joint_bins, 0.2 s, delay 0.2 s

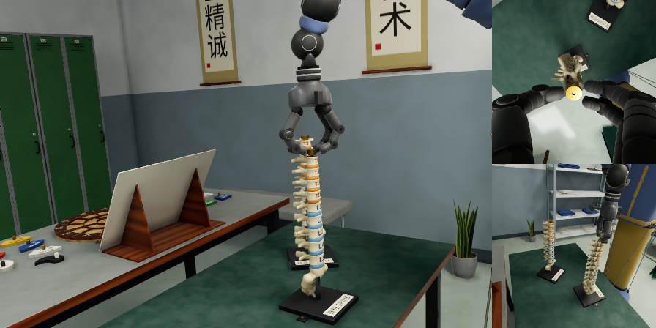R joints 127 -1 -123 113 -47 22 -24, 592 156 411, 1 0 -100, -70 -72 -1, 29, tips 0 -27 159, 15 25 160, -15 25 160. Torso joints 796. Base. Camera 304 1236 596, 39 -90 -18, -92 -38 -7

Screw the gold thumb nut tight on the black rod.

135 123 120 129 141 131 53 49 128 128 128 128 128 128 128 128 128 128 128 128 128
